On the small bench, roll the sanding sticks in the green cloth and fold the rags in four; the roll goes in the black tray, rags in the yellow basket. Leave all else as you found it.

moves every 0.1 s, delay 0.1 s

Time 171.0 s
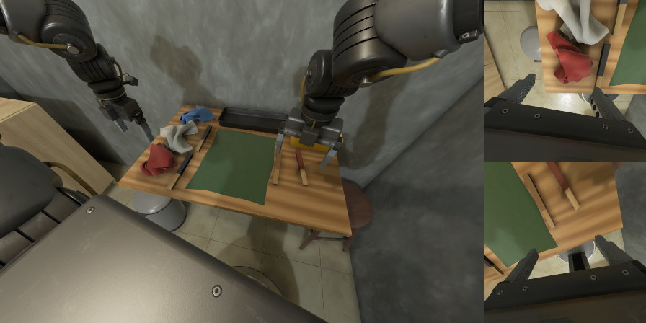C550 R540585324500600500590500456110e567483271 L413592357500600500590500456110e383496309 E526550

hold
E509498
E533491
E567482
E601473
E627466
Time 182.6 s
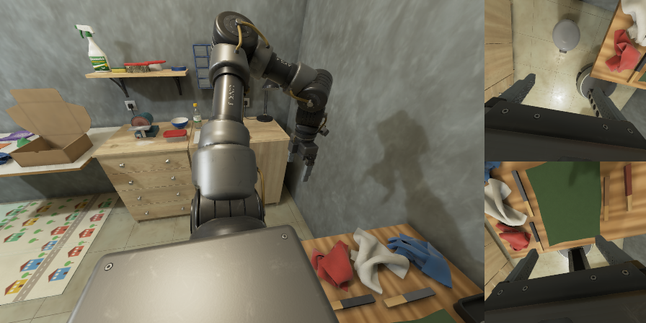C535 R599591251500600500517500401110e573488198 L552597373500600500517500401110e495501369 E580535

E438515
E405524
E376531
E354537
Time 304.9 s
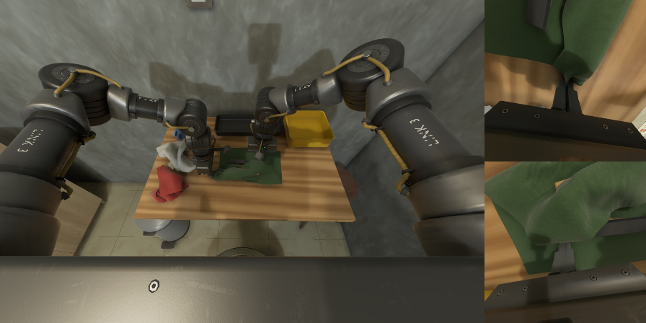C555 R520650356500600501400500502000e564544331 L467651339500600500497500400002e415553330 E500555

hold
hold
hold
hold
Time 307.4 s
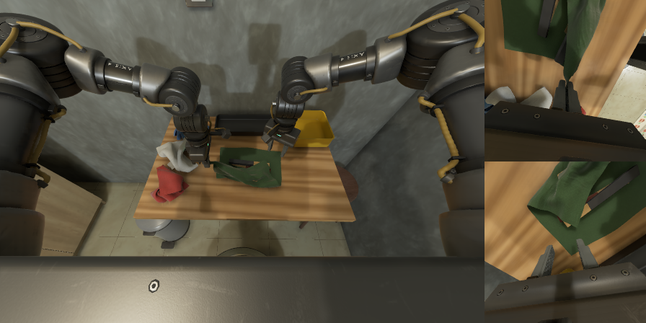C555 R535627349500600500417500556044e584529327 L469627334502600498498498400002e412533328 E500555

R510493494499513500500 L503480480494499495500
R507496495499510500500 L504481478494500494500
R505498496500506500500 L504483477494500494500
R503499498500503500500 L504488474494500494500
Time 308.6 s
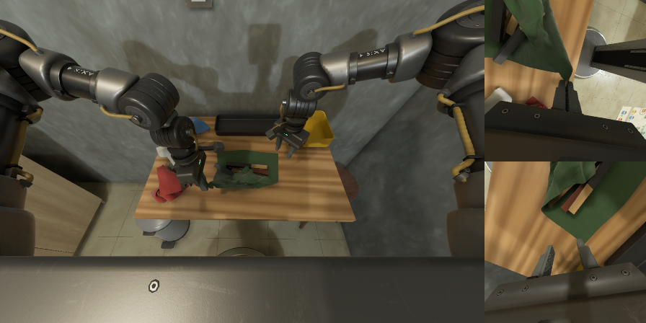C555 R540624346500600500431500573044e591528325 L471622306517597483498483402002e402536325 E500555

L500515484
L500511489
L500507493
L499503497
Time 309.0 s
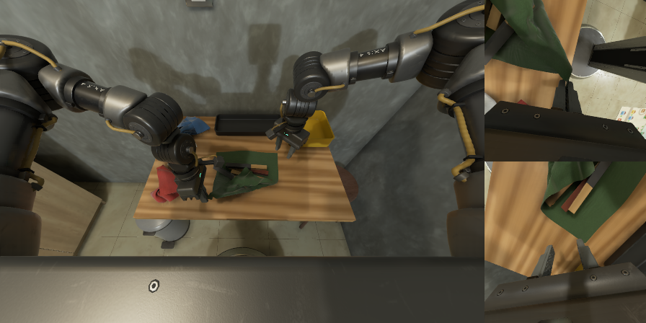C555 R540624346500600500431500573044e591528325 L471628301517597482497483402002e403540326 E500555

hold
hold
hold
R496501498500498500500
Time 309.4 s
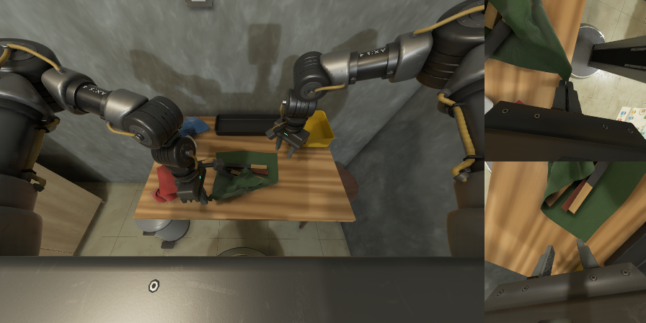C555 R540624346500600500431500573044e591528325 L471629300517597482497483402002e403541326 E500555

R491502497500496500500
R482504494500492500500
R476505492500489500500
R471506489500487500500
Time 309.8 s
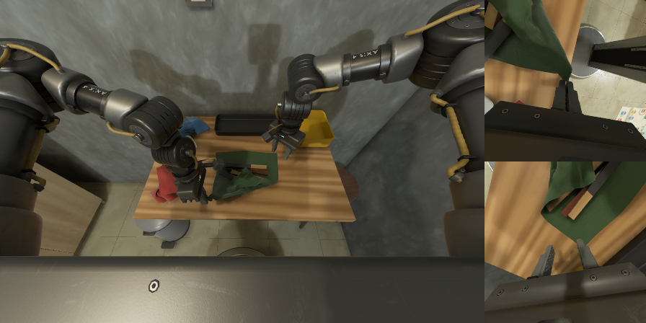C555 R535626345500600500426500567044e588529326 L471629300517597482498483402002e403541326 E500555

R469506489500487500500
R468507489500486500500e469501505
R468507489500486500500
R469507489500486500500
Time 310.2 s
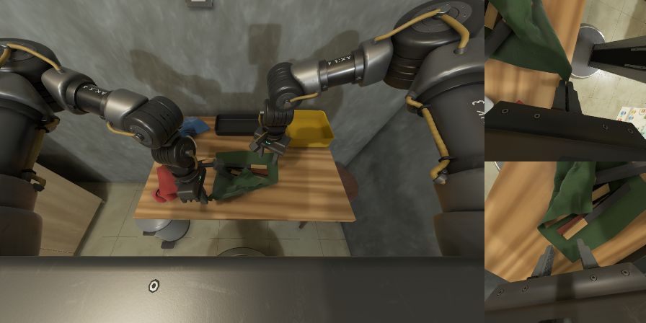C555 R523628341500600500415500552044e577530328 L471629300517597482497483402002e403541326 E500555

R469508489500487500500
R471511490500487500500
R474515491500488500500
R482521493501492500500
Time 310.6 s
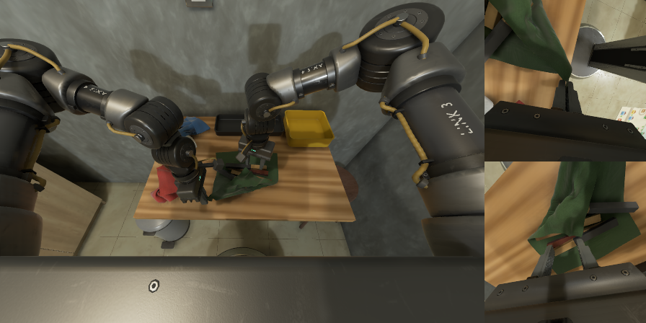C555 R511632337501600500407501536044e565532330 L471629300517597482497483402002e403541326 E500555

R489526496501495501500
R496526498
R500522500
R500515500500500500500
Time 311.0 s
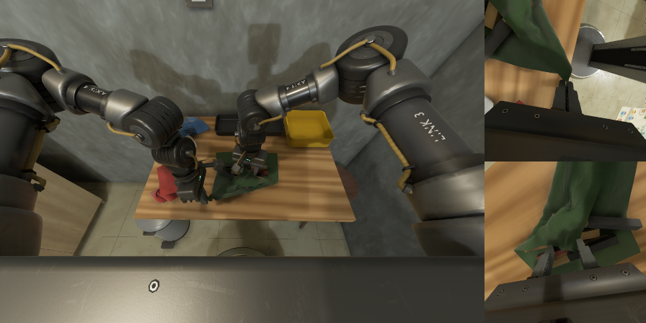C555 R507642335500600500405500530044e559539331 L471629300517597482497483402002e403541326 E500555

R500509500
R500506499 L500500499
R500505500
R500504500
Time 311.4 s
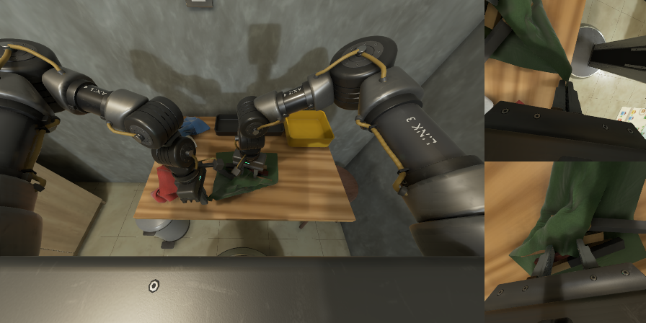C555 R507646335500600500404500530044e559543331 L471629300517597482497483402002e403541326 E500555

R500504500
hold
R501502500500500500492
hold
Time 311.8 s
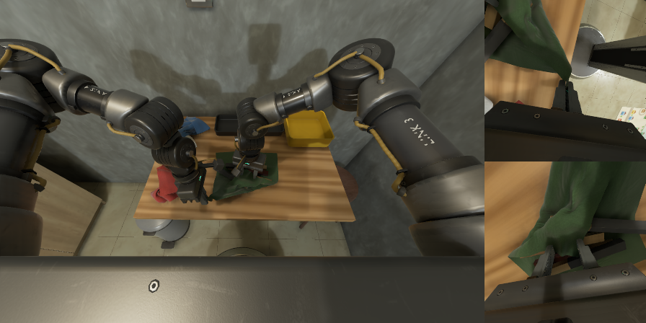C555 R507647335500600500405500530044e558544331 L471629300517597483497483402002e403541327 E500555

hold
hold
R500502500500500500492
hold
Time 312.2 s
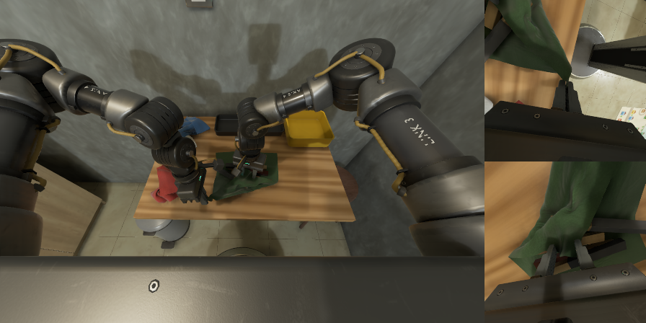C555 R507646335500600500405500530030e559544331 L471629300517597482497483402002e403541326 E500555

hold
hold
R500502500500500500491
hold
hold
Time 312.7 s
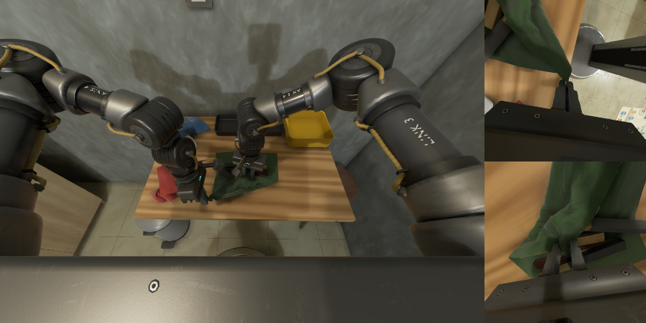C555 R507646335500600500405500530020e558544331 L471629300517597482497483402002e403541326 E500555

hold
R500502500500500500492
hold
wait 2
R501502500500500500494
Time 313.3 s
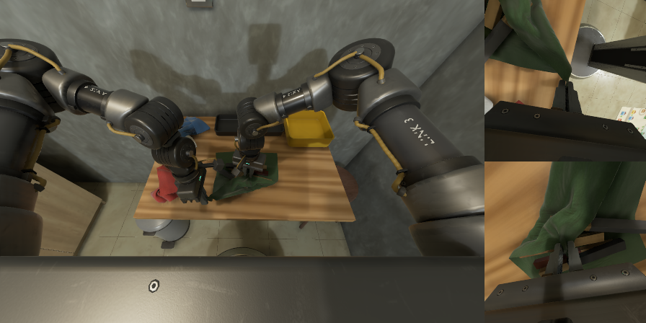C555 R507646335500600500405500530012e558544331 L471629300517597482497483402002e403541326 E500555

R501502500500500500494
R501502499500500500495
hold
hold
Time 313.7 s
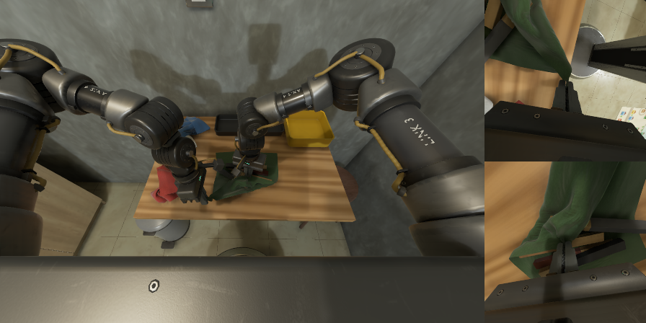C555 R507646335500600500405500530002e559544331 L471629300517597482497483402002e403541326 E500555

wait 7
R502499499500501500500 L500499501
R502496498 L501499502
R504490497500503500500e502489499 L501498504
R504484497500504500500e505485499 L501497504
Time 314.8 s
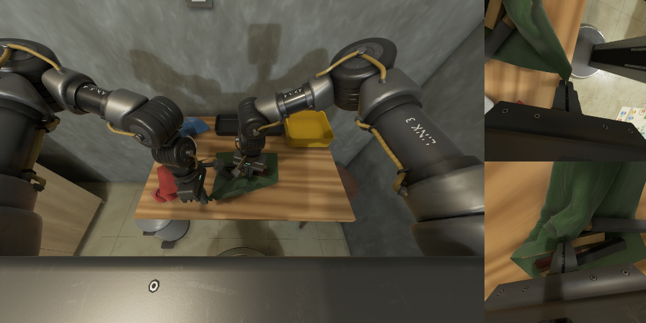C555 R507646335500600500405500530002e559544331 L471629301517597482498483402002e403541326 E500555

R505480496500505500500 L501496505
R505480495499505500500 L501496505
R506480494499505500500 L502497506
R506480494500505500500 L502497506
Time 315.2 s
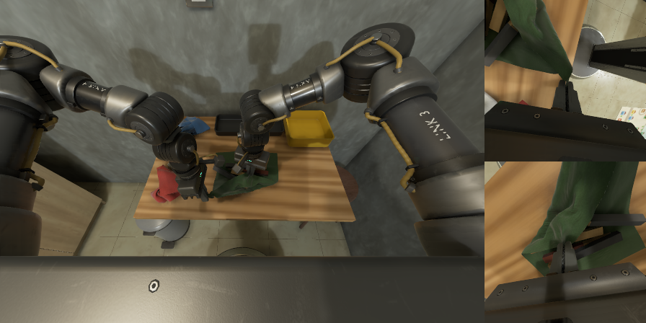C555 R509639334500600500407500536002e562538331 L471627303517597482497483402002e403540326 E500555

R507481493500506499500 L501496506
R508482491500507499500 L501496506
R510484489500508500500 L501496506
R511486488500509500500 L502497506
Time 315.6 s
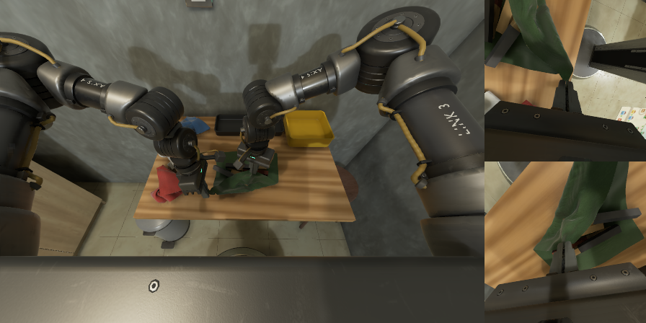C555 R512631330500600501411500545002e567531330 L472626305517597482497483402002e403539326 E500555

R513489487499510500500 L502497506
R512491485499510500500 L502497506
R513493484500510500500 L501497505
R513494484500511500500 L501497504
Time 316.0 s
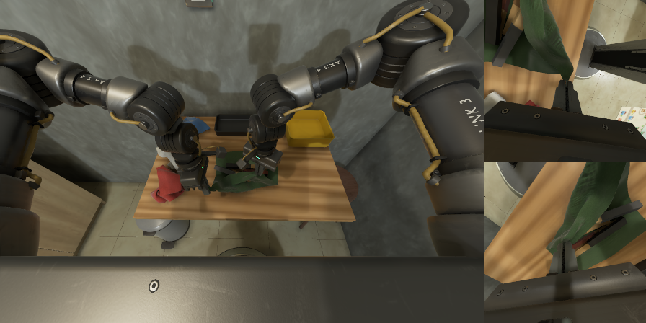C555 R516627325500600500416500555002e571529329 L472625307517597482497482402002e403538326 E500555

R514494484500511500500 L500498503
R513495483499511500500e509492497 L500498502
R513495483500510500500e509492497 L500499501
R513495484500510500500
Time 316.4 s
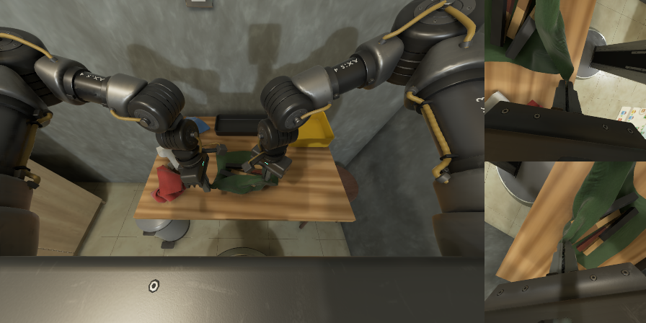C555 R522624318500600500427500568002e576526328 L473624309517597482497482402002e403537326 E500555

R512495485500510500500 L500500500
R511495487499509500500
R508497491499506500500
R505498494
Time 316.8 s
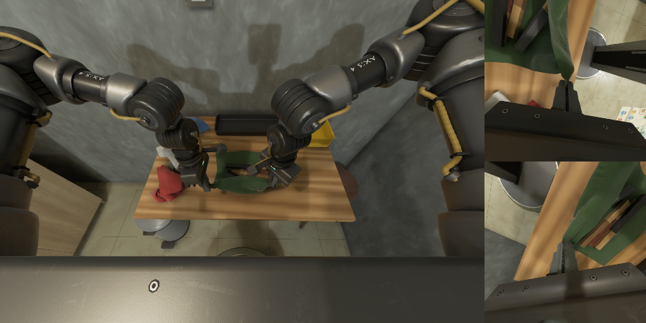C555 R526622313500600501435499576002e579525327 L473623309517597482497483402002e403537326 E500555

R502499497500502499500
hold
R500500500500500500500
hold
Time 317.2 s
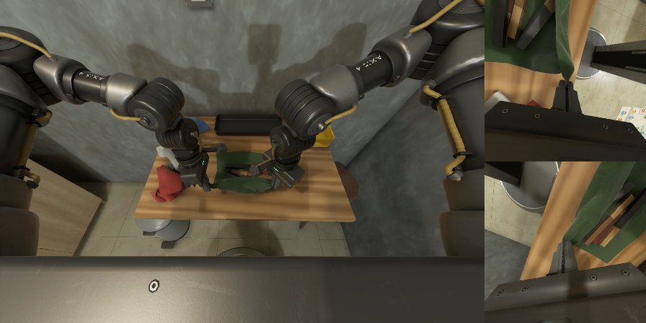C555 R528622312501600500438500578002e580525327 L473624309517597482497483402002e403537326 E500555

R500500500
hold
hold
hold
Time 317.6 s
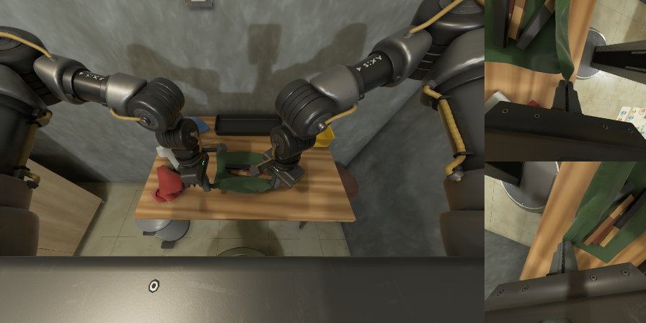C555 R528622312500600500437500578002e580525327 L473624309517597482497483402002e403537326 E500555

hold
hold
hold
R500503497499500500500 L500503498
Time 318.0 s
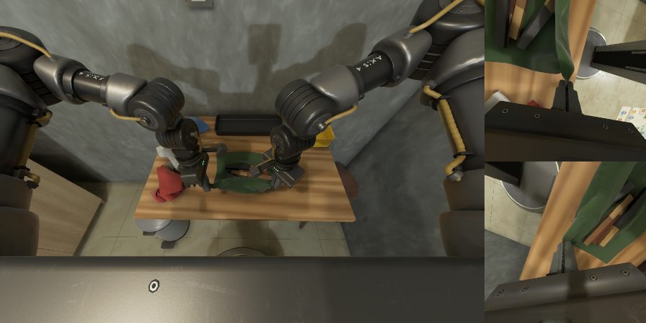C555 R528622312500600500437500578002e580525327 L473624309517597482497483402002e403537326 E500555

R501506494497500500500 L500506495499500500500
R501512489495500500500 L500512491498500500500
R502516486493501500500 L500517487497500500500
R502520483492501500500 L500521485497500500500
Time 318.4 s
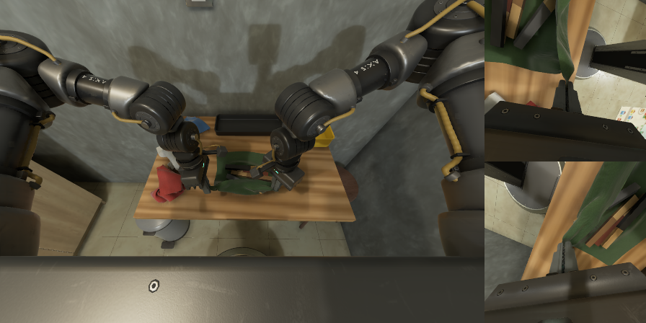C555 R528624310500600497437503578002e580527328 L473626307517597481498481402002e404539326 E500555

R503520483491500500500 L500522484496500500500e502519503
R503521483492500500500 L500522485497500500500e502519503
R503521484492500501500 L500522486497500500500e503519502
R502522486494500501500 L499523487498500500500
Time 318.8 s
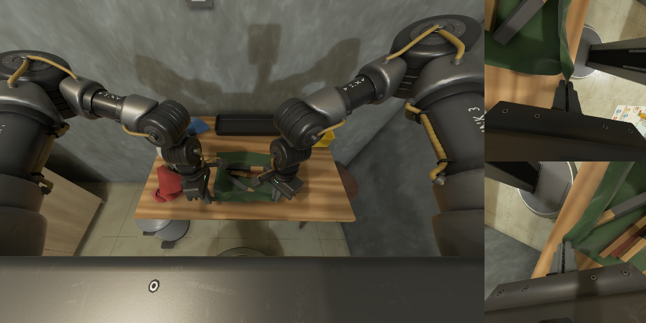C555 R529632303500599485438512577002e581536329 L473634301517596477498477403002e405547327 E500555

R502523489496500500500 L500524489498500500500
R502523491 L500523491
R501520494 L500520494
R501514496 L500514496
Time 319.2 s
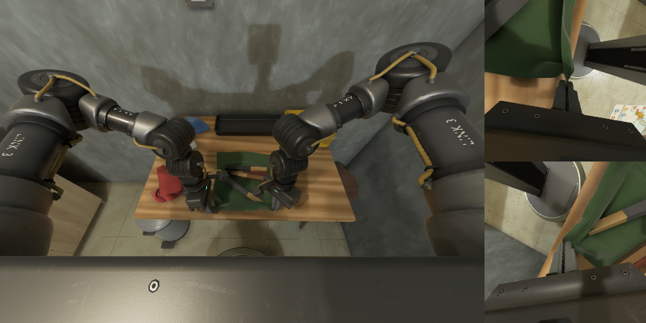C555 R530641298500598479438516577002e581546330 L473644297517595474497474403002e406555327 E500555

R501508497 L500509498500500500538
hold
R500501499
hold
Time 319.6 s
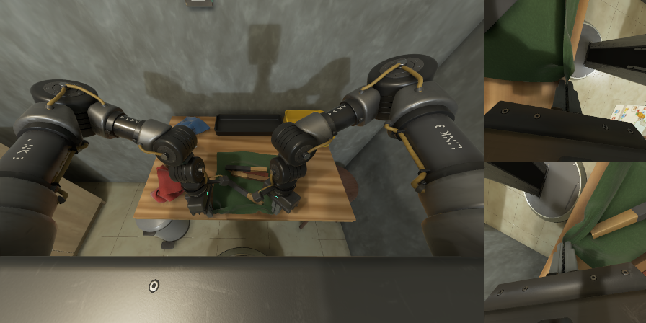C555 R530646297500598479438516577002e581550330 L473648296517595474497474404007e406560327 E500555

hold
R500500500
hold
hold
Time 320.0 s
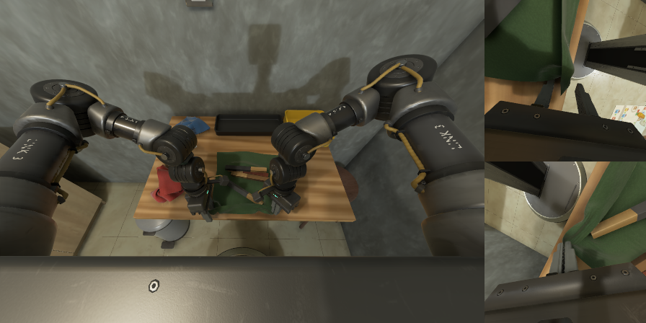C555 R530646297500598479438516577002e581550330 L473648296517595474497474403040e406559327 E500555

hold
L499496500
L498491500
L496482501
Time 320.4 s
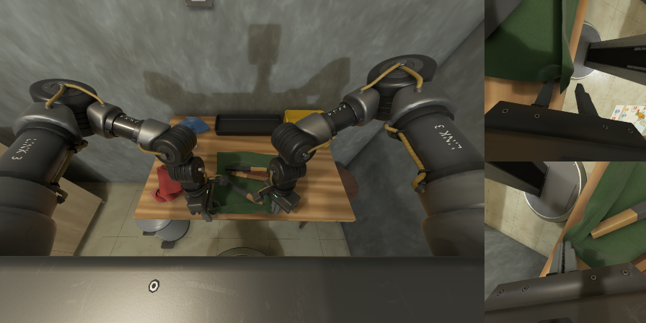C555 R530646297500598479438516577002e581550330 L472646296517595474497474403040e405558327 E500555

L495475503501501500500
L498472509503504501500
L501475514505508502500
L505481519507511503500e518471506
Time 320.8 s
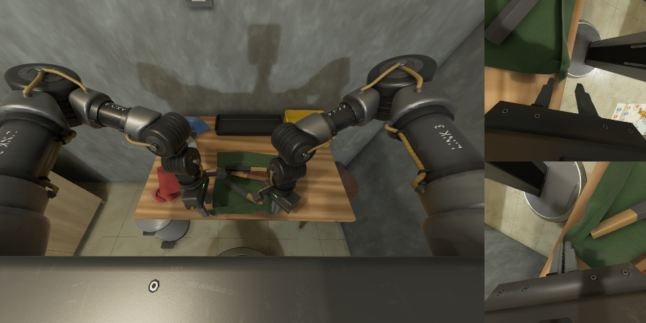C555 R530646297500598479438516577002e581550330 L471638298515596476494477403040e404551327 E500555

L507487521509513503500
L508491522509514503500
L508492522509514504500
L509492522509514504500
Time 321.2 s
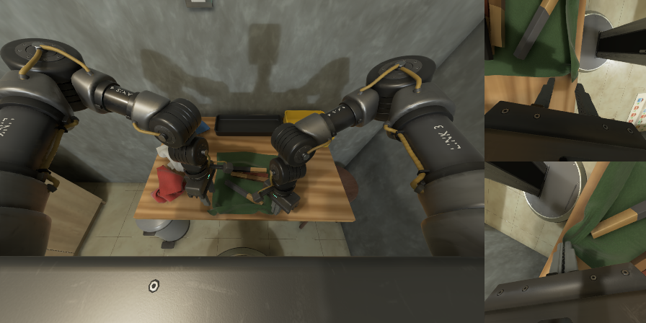C555 R530646297500598479438516577002e581550330 L473633307508599485478487403040e412542329 E500555

L508492521509513503500
L508493520508512503500
L506494517507511502500
L505496512506508502500
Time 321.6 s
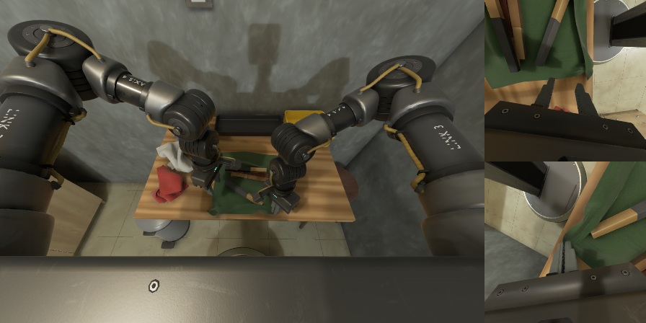C555 R530646297500598479438516577002e581550330 L477630315501600496461496408040e421537330 E500555

L503497508504505501500
hold
hold
hold
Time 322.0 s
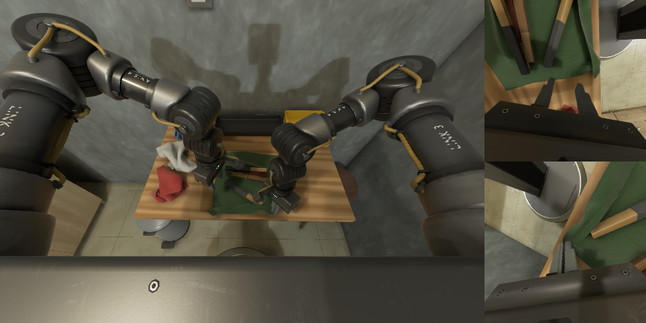C555 R530646297500598479438516577002e581550330 L478629318500600500456500410040e424535330 E500555

L504501500500501500504
L509503501500502500500
L518507503500504500500
L524510505500506500500
L529512505500507500500
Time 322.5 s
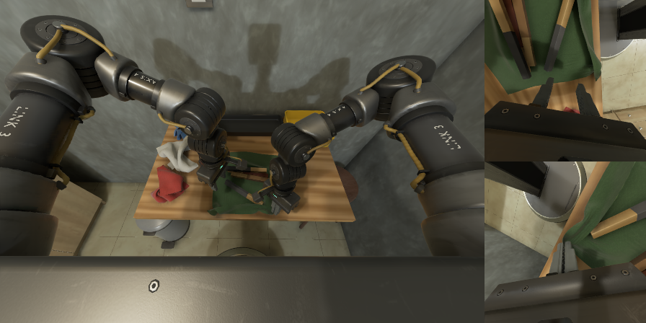C555 R530646297500598479438516577002e581550330 L483631318500600500452500412044e431537331 E500555

L529514505500507500500
L526519504501506500500e529512501
L520523504501505500500
L512527502
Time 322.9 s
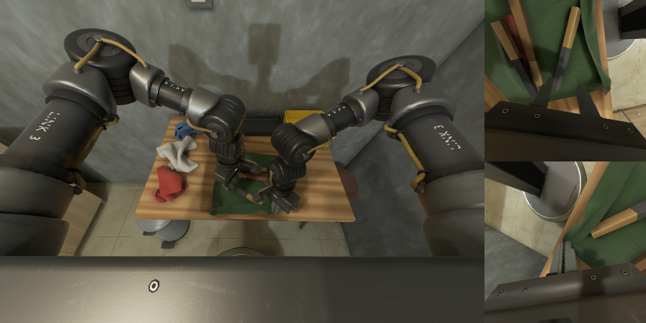C555 R530646297500598479438516577002e581550330 L492636320500600500445500416044e439541332 E500555

L505527501
L501524500
L500518501
L500512500
